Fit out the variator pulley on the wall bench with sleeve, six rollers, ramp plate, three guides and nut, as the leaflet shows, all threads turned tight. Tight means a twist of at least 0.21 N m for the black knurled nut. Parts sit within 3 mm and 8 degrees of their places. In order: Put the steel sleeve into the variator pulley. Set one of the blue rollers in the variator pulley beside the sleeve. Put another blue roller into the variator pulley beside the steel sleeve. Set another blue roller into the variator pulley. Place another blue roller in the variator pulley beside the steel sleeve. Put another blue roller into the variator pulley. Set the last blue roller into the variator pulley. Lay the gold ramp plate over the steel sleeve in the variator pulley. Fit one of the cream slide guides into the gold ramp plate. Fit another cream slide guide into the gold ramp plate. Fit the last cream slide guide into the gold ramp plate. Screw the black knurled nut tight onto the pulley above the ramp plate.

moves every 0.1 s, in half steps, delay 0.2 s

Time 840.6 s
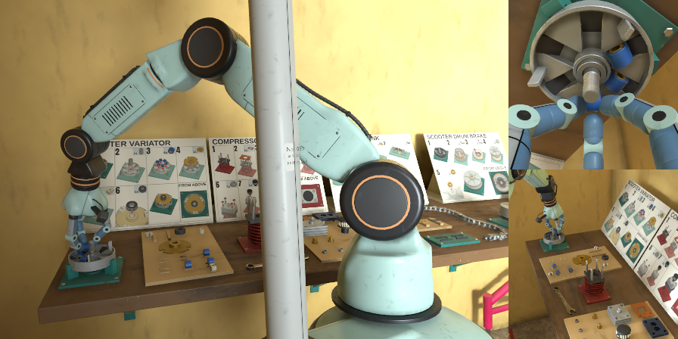C511 R402587451483597517405489471009t500485646i513507646m493504643e485481421

hold
hold
hold
R500496500
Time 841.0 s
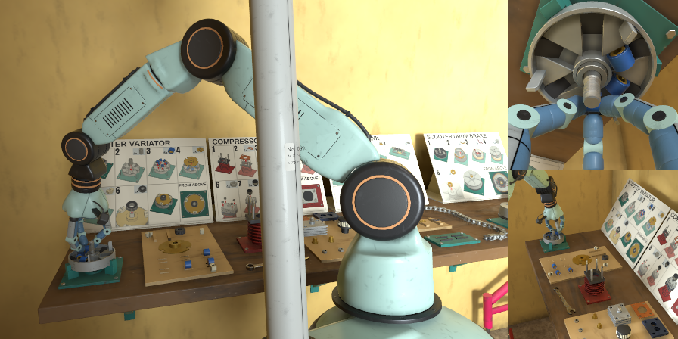C511 R402588451483597517405488471009t500485646i513507646m493504643e485481421

R500490500
R500484500
R500484500
R500488500t499506497i495494498
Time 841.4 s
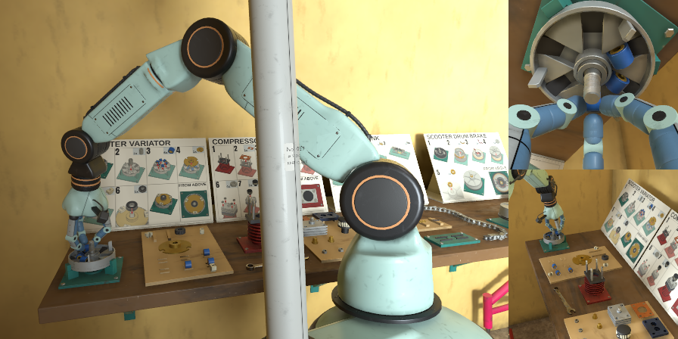C511 R402586451483597517405489471009t500485646i513507646m493504643e486480421

R500492500
hold
hold
hold
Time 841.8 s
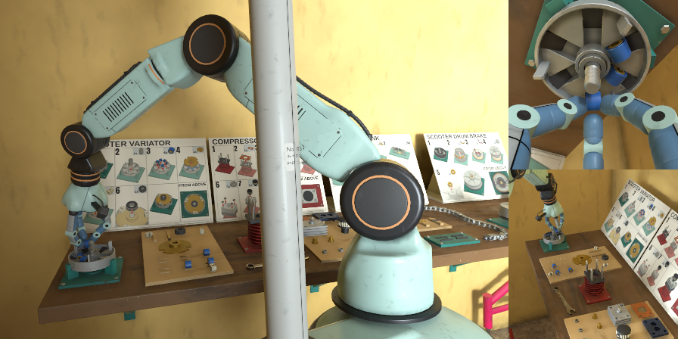C511 R402584451483597517405488471009t500486646i513507647m493504643e486480420

R500508500
R500516500
R500518500
R500514500
